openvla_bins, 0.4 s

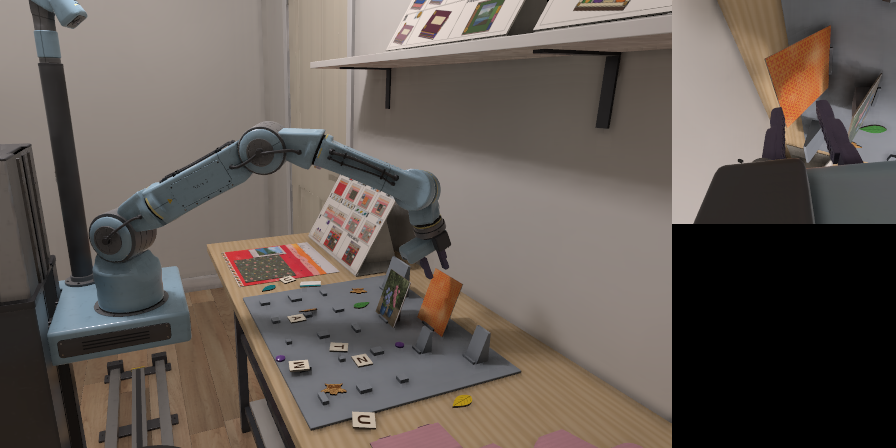R 238 91 1068, 37 84 40, -85 48 -22, 33. Base. Camera 541, 0 -96 -28

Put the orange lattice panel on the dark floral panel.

146 146 142 128 126 130 105 128 128 128
